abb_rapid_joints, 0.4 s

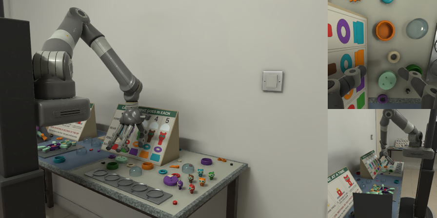R joints -51 53 -55 136 67 44 96, 414 -25 89, -1 -7 -100, -100 -8 2, 65, tips 0 -46 176, 30 123 159, 0 43 178, -30 125 157. Torso joints 854. Base. Camera -376 -929 441, 73 67 -15, 67 -74 1
MoveAbsJ [-50.7,52.8,-55.4,136.2,67.4,44.2,96.5], vmax, fine, tool0;
g_MoveTo 65.3;
Set_thumb [0.0,-45.5,175.7];
Set_index [30.3,122.9,158.6];
Set_middle [0.0,43.0,178.2];
Set_ring [-30.3,124.5,157.2];
Set_torso [854.0];
Set_base [0.0,0.0,0.0];

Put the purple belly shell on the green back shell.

MoveAbsJ [-39.5,56.5,-58.3,136.1,68.1,46.6,98.9], vmax, fine, tool0;
g_MoveTo 65.7;
Set_thumb [0.0,-46.0,175.7];
Set_index [30.3,125.3,156.3];
Set_middle [0.0,43.1,178.1];
Set_ring [-30.3,124.3,157.3];
